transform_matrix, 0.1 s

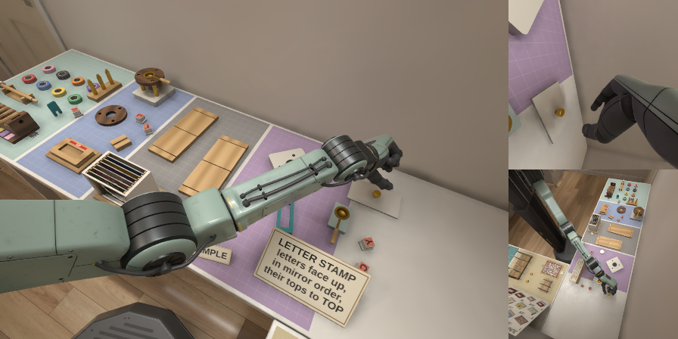R 616 -689 110, -1 -75 -67, 99 -8 8, 21, tips 20 28 149, 20 84 150, 8 53 89, -13 49 79. Base. Camera 155 -409 619, 61 9 -78, 20 -98 5
matrix: 0.109 0.994 -0.006 0.616 0.662 -0.077 -0.745 -0.689 -0.741 0.077 -0.667 0.110; gripper: 0.021; thumb: 0.020 0.028 0.149; index: 0.020 0.084 0.150; middle: 0.008 0.053 0.089; ring: -0.013 0.049 0.079
base: 0.000 0.000 0.000

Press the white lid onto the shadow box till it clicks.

matrix: 0.103 0.995 -0.002 0.619 0.663 -0.070 -0.745 -0.695 -0.741 0.076 -0.667 0.080; middle: 0.008 0.053 0.088; ring: -0.013 0.048 0.079
